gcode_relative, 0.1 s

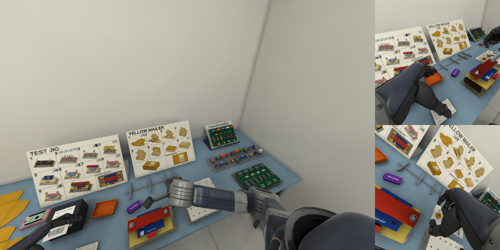R 434 -72 141, 0 0 -100, 100 1 0, 27, tips 18 19 116, 16 79 120, 6 45 89, -10 41 66, -21 39 59. L 412 303 147, 0 -56 -83, -94 29 -19, 96, tips 15 12 123, 21 -106 124, 4 -106 125, -13 -107 122, -28 -104 102. Base. Camera 117 -30 715, 80 -30 -53, -35 -94 0

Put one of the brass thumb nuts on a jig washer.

T1 G91 G1 X0.0 Y0.0 Z0.0 A0.0 B0.0 C0.0 S93.4
T1 M100 (thumb) 0.0 -5.9 -0.8
T1 M100 (index) 2.3 3.6 -0.6
T1 M100 (middle) 0.3 13.9 3.2
